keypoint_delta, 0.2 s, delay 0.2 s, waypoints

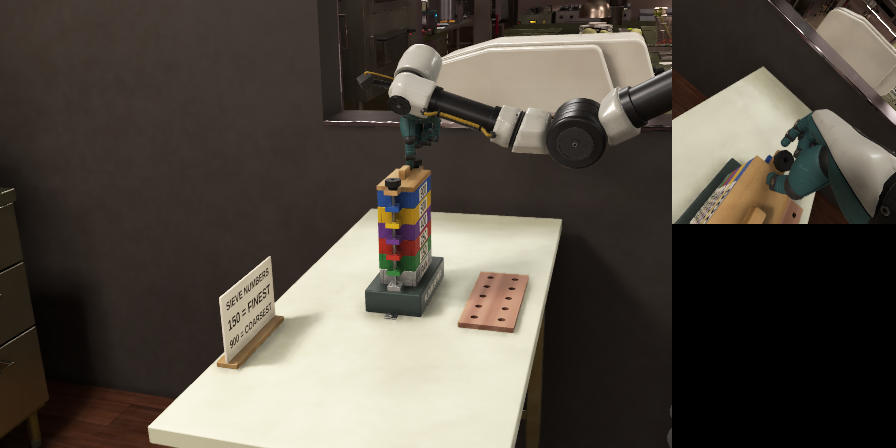R 138 353 1511, -5 100 1, 17 0 99, 26, tips 16 18 125, 15 75 125, 7 44 72, -10 40 64, -21 39 57. Base. Camera 1375, -1 31 95, 100 5 0

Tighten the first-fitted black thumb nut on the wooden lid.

R509470500501500496503500504t500500500i500500500m500500501r500500501l501500502 B500500500
